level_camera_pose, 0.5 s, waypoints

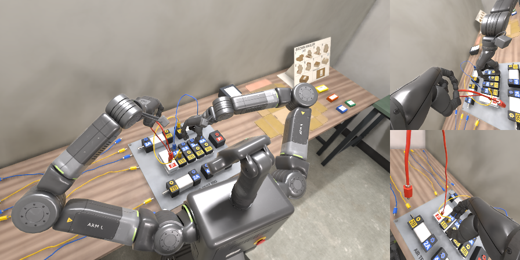R 60 791 616, -5 97 -24, -83 10 55, 30, tips 14 24 124, 24 69 125, 6 69 125, -10 40 66, -21 39 59. L -86 616 554, 6 98 18, -28 19 -94, 0, tips 20 -39 107, 23 -52 108, 7 -45 63, -10 -43 56, -22 -42 51. Base. Camera 1863, 7 76 64, 100 -10 0
R515698404495597476417510555030t500500500i500500500m500500500r500500500l500500500 L478654388506598518472519406000t500500500i500500500m500500500r500500500l500500500 B500500500

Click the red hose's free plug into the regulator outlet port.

R508690391495594467430521569030i500501500r500499499 L479654388t499491495i497507495m500501501r500501500
